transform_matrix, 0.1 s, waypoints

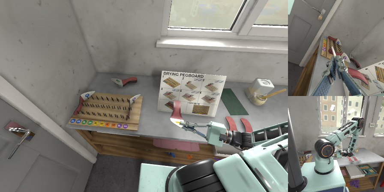R 312 -34 185, 29 94 -18, 64 -5 77, 3. Base. Head 6 49. Camera -2 143 757, 66 7 -75, 10 -99 0
matrix: -0.715 0.637 0.288 0.312 0.334 -0.052 0.941 -0.034 0.615 0.769 -0.176 0.185; gripper: 0.003
base: 0.000 0.000 0.000
head: 0.101 0.852

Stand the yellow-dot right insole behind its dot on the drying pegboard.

matrix: -0.718 0.637 0.281 0.312 0.329 -0.045 0.943 -0.034 0.614 0.769 -0.177 0.185; gripper: 0.000
base: 0.000 0.012 0.000
head: 0.098 0.850
